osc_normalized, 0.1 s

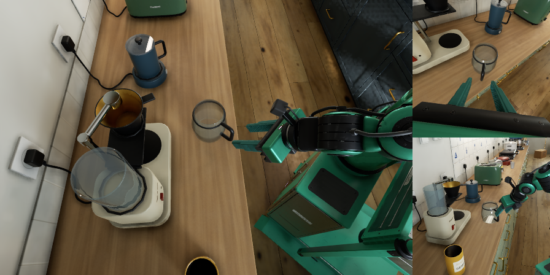R 567 271 122, 62 3 -79, 3 -100 -1, 56. Camera 446 554 697, 31 -33 -89, -75 -66 -2

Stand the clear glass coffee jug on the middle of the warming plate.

[0.039, 0.001, -0.052, 0.000, 0.000, 0.000, 0.17]
